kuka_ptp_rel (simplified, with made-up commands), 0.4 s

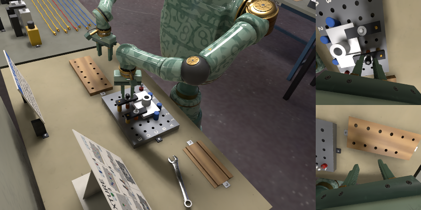R joints 17 67 -36 128 95 -109 -112, 304 -323 998, 1 0 -100, 26 -97 0, 56. L joints 73 2 -100 84 -137 94 112, 375 -53 967, 0 1 -100, 81 -59 -1, 27. Torso joints 472. Base. Camera 871 563 1681, -54 -47 -69, -72 68 10

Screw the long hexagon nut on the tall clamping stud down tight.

L: PTP_REL {A1 -2.97, A2 0.48, A3 3.70, A4 0.23, A5 -5.13, A6 4.15, A7 23.61}
L: GRIP(8.0)
